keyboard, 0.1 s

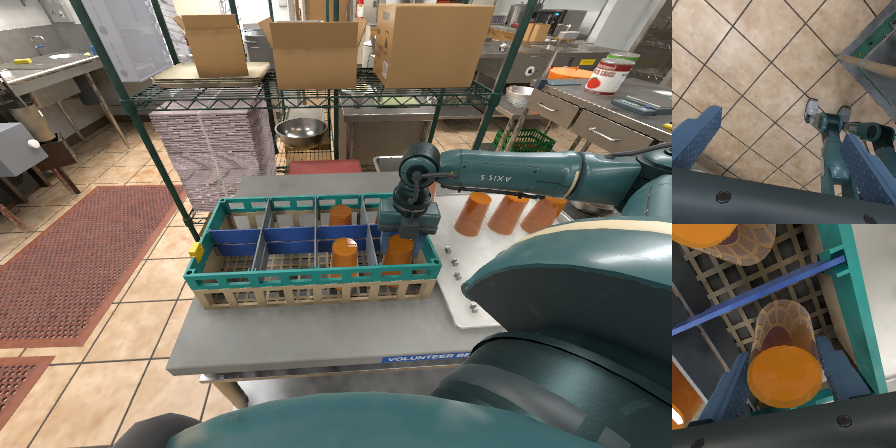R 140 422 384, 0 100 0, 99 0 -11, 58. L -551 261 -31, 0 100 0, 84 0 55, 110. Base. Head -33 42. Camera 518, 0 67 74, 100 0 0

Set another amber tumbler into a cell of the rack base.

R> f1 x6
